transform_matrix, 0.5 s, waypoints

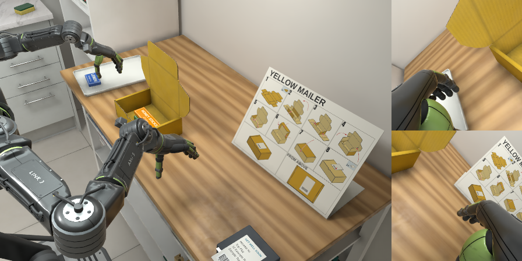R 451 -298 982, 8 -6 -100, 98 20 6, 96, tips 15 -13 123, 21 106 124, 4 106 126, -13 107 122, -28 103 103. L 502 290 979, 0 0 -100, -100 6 0, 69, tips 15 -5 124, 21 -89 126, 4 -89 125, -13 -90 122, -27 -91 109. Base. Camera 80 -977 1761, 42 64 -65, 83 -55 0
right matrix: -0.200 0.977 0.077 0.451 0.977 0.205 -0.056 -0.298 -0.071 0.064 -0.995 0.982; gripper: 0.096; thumb: 0.015 -0.013 0.123; index: 0.021 0.106 0.124; middle: 0.004 0.106 0.126; ring: -0.013 0.107 0.122; little: -0.028 0.103 0.103
left matrix: -0.056 -0.998 0.002 0.502 -0.998 0.056 0.002 0.290 -0.002 -0.002 -1.000 0.979; gripper: 0.069; thumb: 0.015 -0.005 0.124; index: 0.021 -0.089 0.126; middle: 0.004 -0.089 0.125; ring: -0.013 -0.090 0.122; little: -0.027 -0.091 0.109
base: 0.000 0.000 0.000

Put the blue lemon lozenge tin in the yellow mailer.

right matrix: -0.200 0.977 0.078 0.451 0.977 0.205 -0.057 -0.298 -0.071 0.065 -0.995 0.982; little: -0.028 0.104 0.103
left matrix: -0.169 -0.986 -0.002 0.473 -0.986 0.169 -0.001 0.455 0.001 0.002 -1.000 0.947; gripper: 0.080; thumb: 0.015 0.002 0.124; index: 0.021 -0.095 0.126; middle: 0.004 -0.095 0.125; ring: -0.013 -0.095 0.122; little: -0.028 -0.096 0.106
